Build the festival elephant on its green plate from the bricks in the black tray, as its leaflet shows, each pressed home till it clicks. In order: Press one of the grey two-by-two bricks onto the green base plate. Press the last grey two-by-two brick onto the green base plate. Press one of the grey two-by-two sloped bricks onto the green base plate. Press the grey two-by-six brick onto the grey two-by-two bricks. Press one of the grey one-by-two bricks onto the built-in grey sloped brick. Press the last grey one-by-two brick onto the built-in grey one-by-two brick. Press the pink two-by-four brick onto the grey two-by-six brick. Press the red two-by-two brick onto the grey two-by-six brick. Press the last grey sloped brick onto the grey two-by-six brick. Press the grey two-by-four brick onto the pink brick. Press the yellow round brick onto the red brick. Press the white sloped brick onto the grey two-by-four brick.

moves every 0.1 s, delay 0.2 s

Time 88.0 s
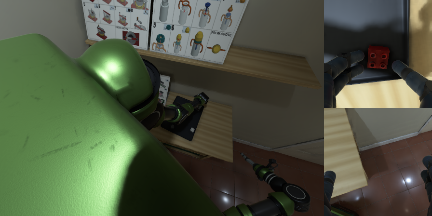C560 R645689263543576549584487447126t500425646i512574647m488574647e555656197 L590732387500600500565500576042t500530645i512471647m488471647e520640321 E558559

Lt500495500i500505500m500505500
Lt500497500i500505500m500505500
Lt500499500i500505500m500505500
Lt500494498i500504499m500503499
Lt500484494i500511496m500511496
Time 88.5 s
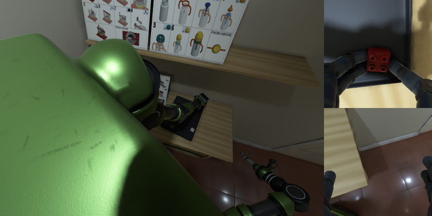C560 R645689263543576549584487447126t500425646i512574647m488574647e555656197 L590734387500600500565500576029t500523646i512477647m488477647e521639322 E558559

L499498500t500475489i500517493m500517493
L499492500t500478491m500516494
L499485500i500517494m500517494
L499479499t500479491i500518494m500518494
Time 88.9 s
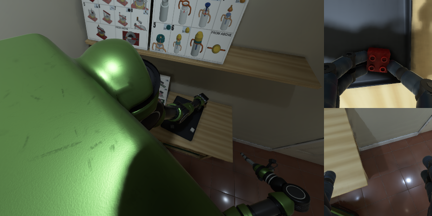C560 R645689263542576549584487447126t500425646i512574647m488574647e555656196 L590733388500600500565500576026t500521644i512478646m488478646e521639322 E558559

L499476499t500478491
L499480499
hold
hold
